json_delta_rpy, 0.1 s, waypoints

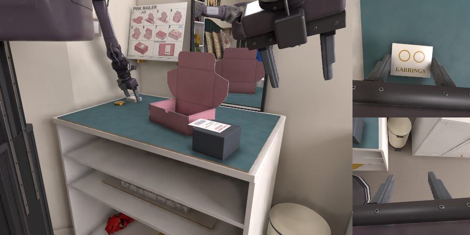R 497 -218 292, 48 30 -82, 80 -54 26, 60. L 160 751 24, 26 29 -92, 74 -67 0, 69. Base. Camera 275 -556 343, 9 94 -32, 100 -10 1

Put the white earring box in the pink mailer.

{"right": {"position": {"x": -0.5, "y": -0.4, "z": 0.2}, "rotation": {"roll": 0.1, "pitch": 0.0, "yaw": -0.1}}, "left": {"position": {"x": 0.0, "y": 0.0, "z": 2.0}, "rotation": {"roll": 0.2, "pitch": -0.3, "yaw": -0.2}, "grip": 0.61}, "base": {"forward": 0.0, "left": 0.2, "turn_left": 0.0}}
